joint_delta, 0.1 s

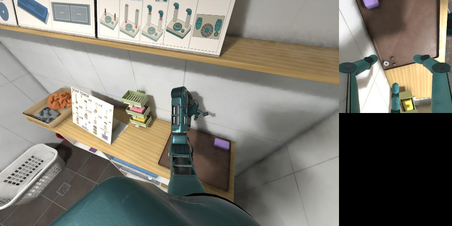R joints -44 40 87 -37 -106 -135, 483 300 1007, -3 -4 -100, -94 33 1, 92, tips 0 -55 153, 47 27 153, -47 27 153. Torso joints 710. Base. Head 45 49. Camera 85 56 1603, 46 47 -75, 71 -70 0

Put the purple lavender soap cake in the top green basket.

R572469509507531502501t500500500i500499500m500500500 B500500500
